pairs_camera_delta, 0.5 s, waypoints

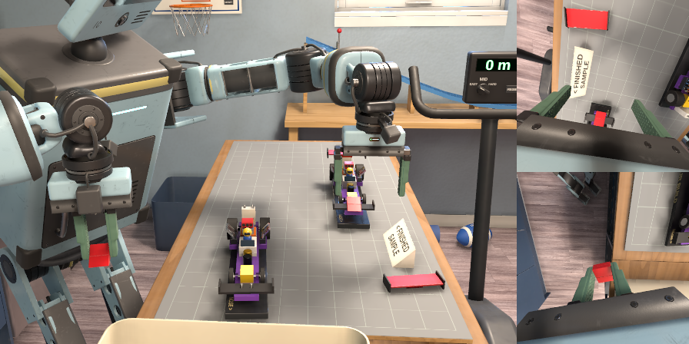R -241 117 817, 1 94 34, 98 -7 16, 29. L 216 32 1043, 1 94 34, -100 -1 8, 110. Base. Camera 528, -1 -94 -34

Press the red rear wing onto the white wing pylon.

R: position x=+0 y=-1 z=+1 rotation rx=-0.2 ry=-0.1 rz=+0.1 grip=-29 | L: position x=-1 y=-1 z=+1 rotation rx=+0.0 ry=+0.0 rz=-0.1 | base forward=+29 left=-49 turn_left=-8.9
